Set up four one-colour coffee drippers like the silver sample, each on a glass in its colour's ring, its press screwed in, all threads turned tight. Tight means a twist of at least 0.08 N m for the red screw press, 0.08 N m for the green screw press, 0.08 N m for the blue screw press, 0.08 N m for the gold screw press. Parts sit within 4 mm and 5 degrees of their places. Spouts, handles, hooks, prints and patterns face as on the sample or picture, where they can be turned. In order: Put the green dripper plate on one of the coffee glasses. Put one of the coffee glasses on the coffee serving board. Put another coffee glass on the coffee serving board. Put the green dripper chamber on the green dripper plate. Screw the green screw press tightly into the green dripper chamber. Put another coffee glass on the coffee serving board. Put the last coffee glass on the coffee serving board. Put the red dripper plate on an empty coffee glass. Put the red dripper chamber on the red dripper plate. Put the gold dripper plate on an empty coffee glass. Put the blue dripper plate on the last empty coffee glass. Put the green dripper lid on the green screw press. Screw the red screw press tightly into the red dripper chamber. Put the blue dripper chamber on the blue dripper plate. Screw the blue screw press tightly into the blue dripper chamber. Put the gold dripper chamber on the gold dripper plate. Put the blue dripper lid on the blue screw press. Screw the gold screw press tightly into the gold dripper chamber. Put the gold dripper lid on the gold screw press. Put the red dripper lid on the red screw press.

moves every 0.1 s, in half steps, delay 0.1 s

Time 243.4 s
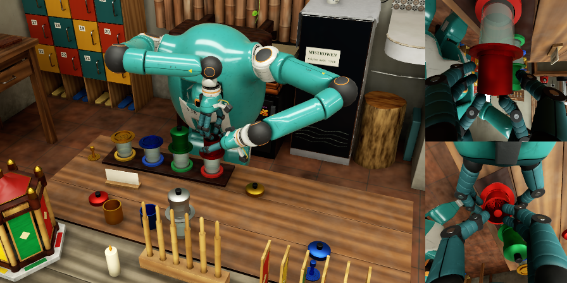C533 R499697567500600499438499422021t500480645i512518646m488518647e425635584 L498708567439554558431500427069t500544646i512457646m488457647e600658562

R500500500 L500500500i500499500m500499500
hold
Rt500496500i500505500m500505500 L502498499t500496500i500504500m500504500
R500498500t500487500i500514500m500513500 L509492492496500495500t500488500i500512500m500512500
R500496500t500479500i500521500m500521500 L517482483491500489500i500512500m500512500
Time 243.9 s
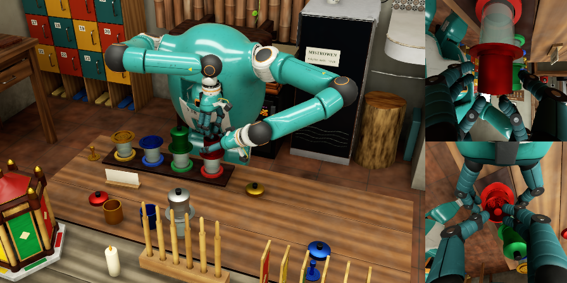C533 R499696568500600499438500422023t500479645i512519647m488519646e425635584 L499708567439554558431500427072t500545646i512456647m488456647e601658562

R500494500t500476500i500524500m500524500 L526470475483500483500t500489500i500512500m500512500
R500494500i500518500m500518500 L533462468478500477500t500492500
R500492500 L528448461475500474500t500496499i500503499m500503499
R500490500 L515438456475500474500t500491498i500507499m500507499
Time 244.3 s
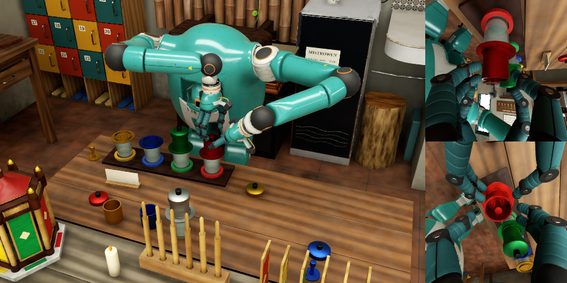C533 R499695568500600500438500422072t500455646i512543647m488543647e425634584 L505701561448569549431500427046t500532646i512469647m488468647e602651564

R500490500 L502450443475500474500t500497500i500503500m500503500
R500492500 L494470430475500474500t500497501i500504501m500504501
R499492498 L489486421475500474500t500498500i500502500m500502500
R499490498 L489494418475500474500t500492498i500506499m500506499
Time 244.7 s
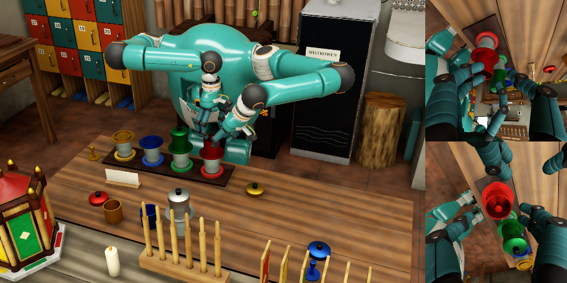C533 R499693568500600499438500422076t500453645i512546647m488546647e425633584 L506692547463586535431500427037t500527645i512473647m488473647e596645560

R500490500 L490500420475500474500t500501500i500501500m500501500e440484469
R501490502 L490506422475500474500t500502501e440484472
R500492500 L490510428475500474500e440488475
R500492500 L492512437475498474500e448488481
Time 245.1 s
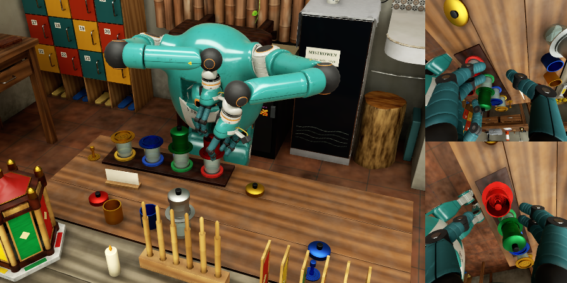C533 R499691568500600499438500422076t500453645i512546647m488546647e425632584 L504693529481597518431500427034t500526645i512475646m488475646e583642553

R500494500 L493510451474498475500t500501500
R500496500 L493506467475500476500
L496504483484500484500
L499502496495500494500
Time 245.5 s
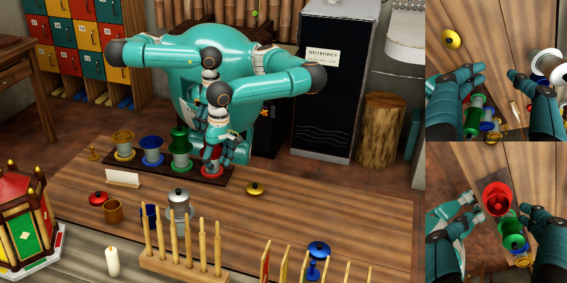C533 R499690568500600500438500422076t500453645i512546647m488546647e425632585 L503695519499600501432500427035t500527645i512475647m488474646e572639550

R500500500 L500502500
hold
hold
B501503498
B502509493
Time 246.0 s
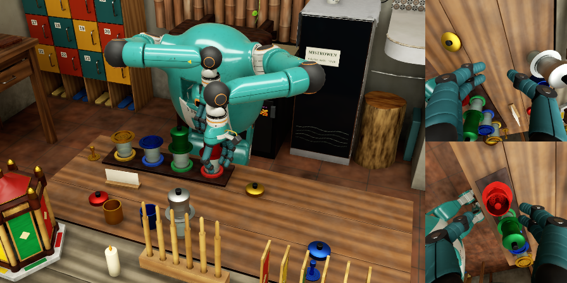C533 R499690568500600500438500422076t500453645i512546647m488546647e425632585 L503695518500600500432500427035t500527645i512475647m488474646e571639549

B504517488
B505523485
B506527482
B508531479
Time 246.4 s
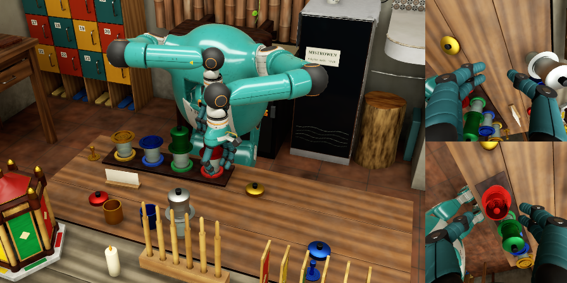C533 R501690564500600499436500424076t500453645i512546647m488546647e428632584 L504695515500600500429500429035t500527645i512475647m488474646e573639544

B509533476
B508534476
B508533477
B508531478
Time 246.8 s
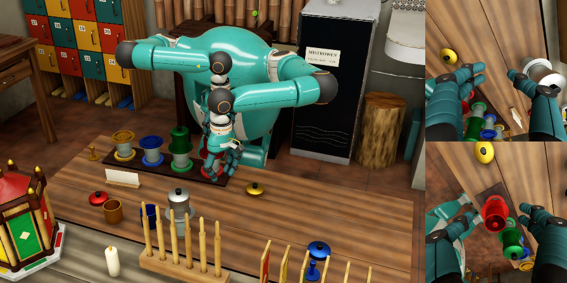C533 R507690556500600500430500428076t500453645i512546647m488546647e435632581 L506695507500600500425500434035t500527645i512475647m488474646e577639531

B507528480
B506524483
B504518487
B503512491
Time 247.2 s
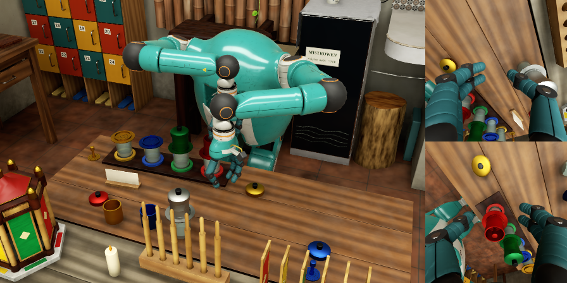C533 R511690549500600500426500433076t500453645i512546647m488546647e441632578 L508695500500600500421500439036t500527645i512475647m488474646e579639520

B501505496
hold
hold
hold
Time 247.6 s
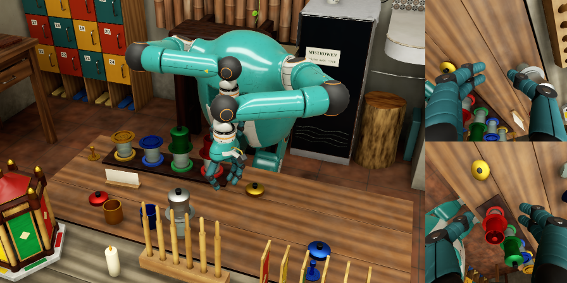C533 R512690547500600500425500434076t500453645i512546647m488546647e443632577 L508695498500600500420500440036t500527645i512475647m488474646e580639517

L502500499
hold
hold
hold
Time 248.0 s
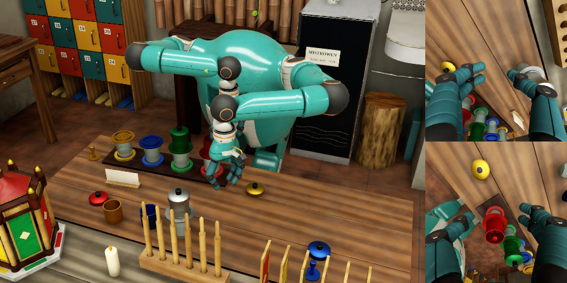C533 R512690548500600500425500434076t500453645i512546647m488546647e443632577 L508695498500600500420500440036t500527645i512475647m488474646e580639517

R487504490500502500500 L512502490500496500500
R469508479500504500500 L528506477500490500500
R452512467500506500500 L544510466500484500500
R441514458500508500500 L555512457500480500500
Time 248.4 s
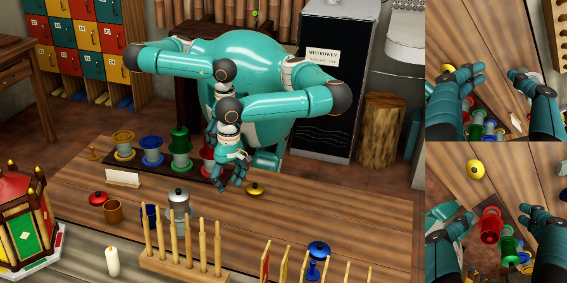C533 R508691545500600499424500435076t500453645i512546647m488546647e441633578 L512696495500600500423500436036t500527645i512475647m488474646e582639517

R431518451500510500500 L566516448500476500500
R423522445500510500500 L572518443500476500500
R419526443500508500500 L574522441500476500500
R420526444500508500500e474518509 L574524441500476500500
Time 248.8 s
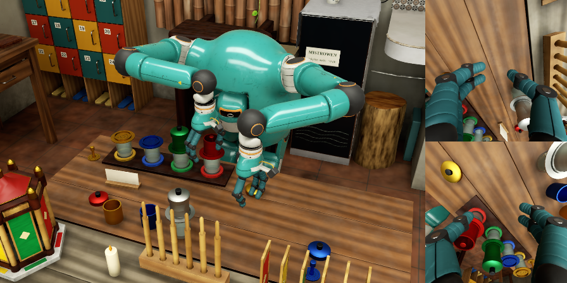C533 R492695533500600500419500441076t500453645i512546647m488546647e433637580 L526699484500600500435500424036t500527645i512475647m488474646e591641518

R423530445500510500500e481518505 L574526441500478500500
R423532445500510500500e484524503 L574528441500478500500e526506507
R423536445500510500500e490526501 L572532443500476500500
R423538445498510501500e496524498 L570534444500476500500
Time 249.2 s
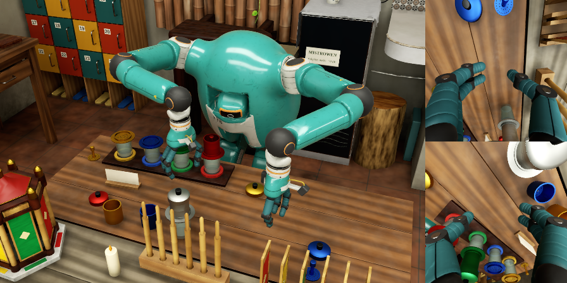C533 R474702521500600500415501447076t500453645i512546647m488546647e428642581 L542705471500600500449500414036t500527645i512475647m488474646e598644520

R424544446498510501500e502528493 L572540446499476498500
R427544446500508500500 L569540445497478500500
R433540451498508501500 L563536450500478500500
R444540461498510501500 L554536458500476500500
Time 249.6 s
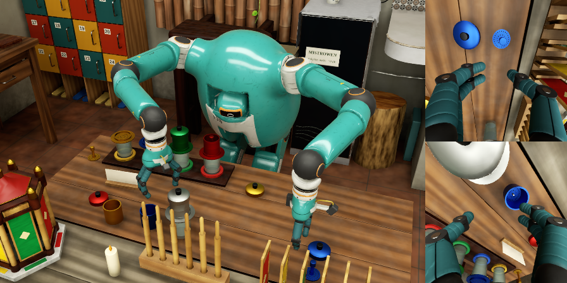C533 R458711510500600501412501453076t500453645i512546647m488546647e429648580 L558714459500600500465500406036t500527645i512475647m488474646e600647520

R460536471498510501500 L537534472499476498500
R477532482500508500500 L521530485499478498500
R491518492 L509518492
R497506497498502501500 L503506497500496500500
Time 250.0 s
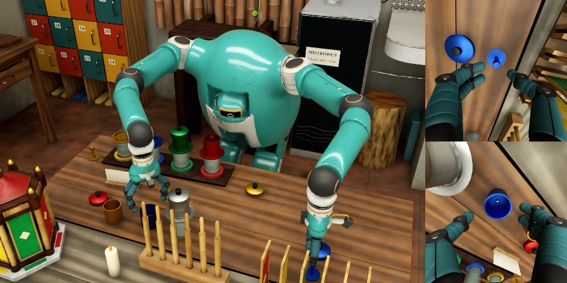C533 R450719505500600501409500458076t500453645i512546647m488546647e432654577 L565721454500600500481500402036t500527645i512475647m488474646e599651519

R500500500
hold
R500502500t500504500i500496500m500496500 Lt500496500i500504500m500504500
R502512499t500505500i500495500m500495500 L500508497t500495500i500505500m500505500
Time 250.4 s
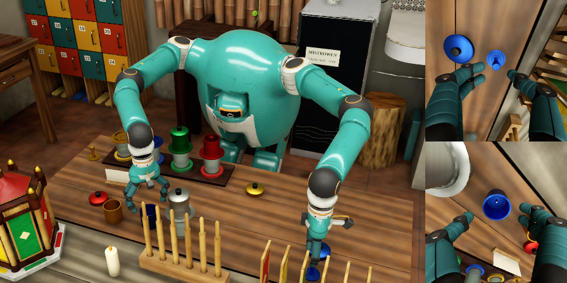C533 R450719504500600500409499459076t500453645i512546647m488546647e432655577 L565721454500600500482500402035t500527645i512475647m488474646e598652519

R502522499500500497500t500505500 L502516496498500501500t500495500i500505500
R500532497t500505500i500495500m500495500 L502524496t500495500i500505500m500505500
R500536497t500505500i500495500m500495500 L500526497t500495500i500505500m500505500
R500532500t500505500i500495500m500495500 L499522498t500495500i500505500m500505500
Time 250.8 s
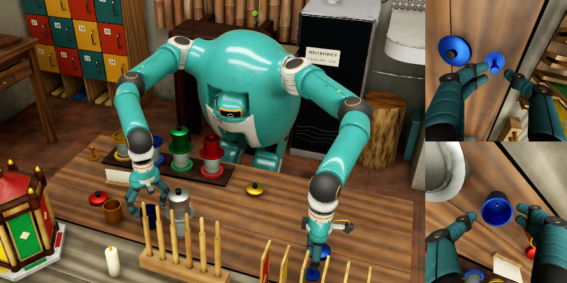C533 R450725504501600500409501459064t500459645i512540647m488540647e433657577 L565725453500600500482500402023t500521645i512481647m488480646e598653519

R500522500t500505500i500495500m500495500 L500516500t500495500i500505500m500505500
Rt500505500i500495500m500495500 Lt500495500i500505500m500505500
Rt500505500i500495500m500495500 L500502500t500495500i500505500m500505500
R500500500t500505500i500495500m500495500 Lt500495500i500505500m500505500
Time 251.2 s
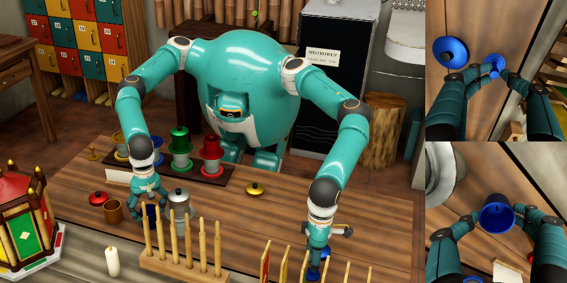C533 R450728504501600500409501459053t500465646i512535647m488535647e433660577 L565727453500600500482500402011t500515645i512486647m488486647e598655519

Rt500500499i500499500m500500499 Lt500495500i500505500m500505500
Rt500505499i500496499m500496499 Lt500499500i500501500m500501500
Rt500510498i500493499m500492499 Lt500495497i500504498m500504498
Rt500515497i500490498m500489498 Lt500490495i500508496m500507496
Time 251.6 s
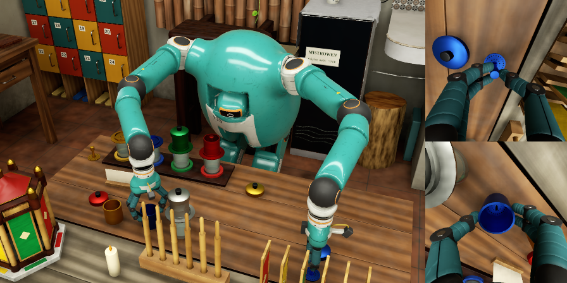C533 R450729504501600500409501459051t500466645i512533647m488534646e433660577 L565727453500600500482500402007t500513646i512488647m488488647e598655519

Lt500487494i500510496m500509496
Rt500514497i500489498m500489498 Li500509496
Lm500509497
hold
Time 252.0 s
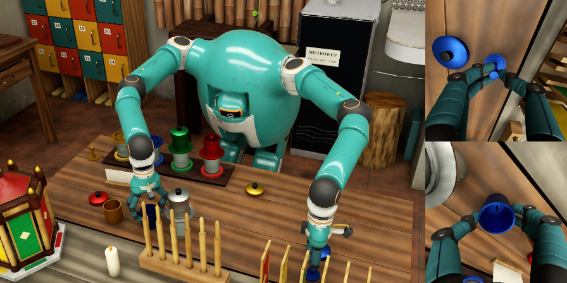C533 R450729504501600500409501459049t500467645i512532647m488533646e433660577 L565727453500600500482500402004t500511645i512490646m488489646e598655519

R500498500 L500498500
R500484500500502500500 L500482500
R500464503 L498462504500498500500
R499446514500504500500e479462509 L490446513
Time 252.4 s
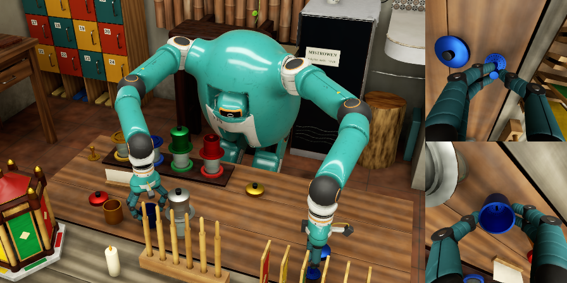C533 R450726504501600500408501460049t500467645i512532647m488533646e433660577 L565725453500600500482500402004t500511645i512490646m488489646e598654519

R497436528500508500500e464452519 L479436525500496500500
R495434551500508500500 L464432541
R494436568500508500500 L451432554500496500500
R491438577500508500500 L447436562
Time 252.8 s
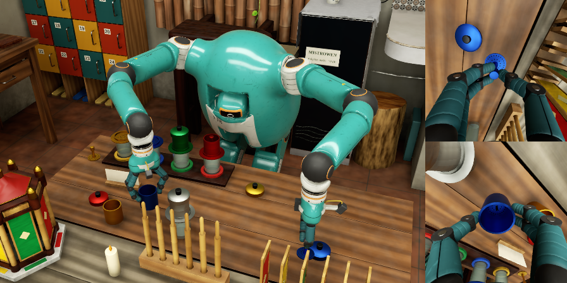C533 R450713512500600499407500464049t500467645i512532647m488533646e425651582 L559711460500600499485499401004t500511645i512490646m488489646e601648521

R491442580501508502500 L444442564502496499500
R494450583503506500500 L438462570503496500500e499474506
R493462589502506499500 L435480575501496502500
R491470593502508499500 L433492579501496502500
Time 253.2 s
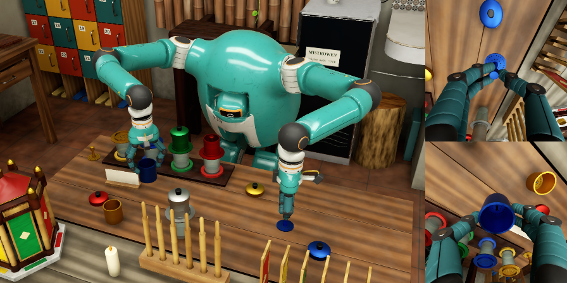C533 R448701530500600499405500469049t500467645i512532647m488533646e412642594 L546701474500600499488499401004t500511645i512490646m488489646e603642523

R491474596502508499500 L432498578
R491476596502508499500e459476570 L431500576500496500500
R491480596503508500500e464476572 L432502578500496500500e471492490
R491482596501506502500e468482571 L432506580503496500500i500508497m500510496
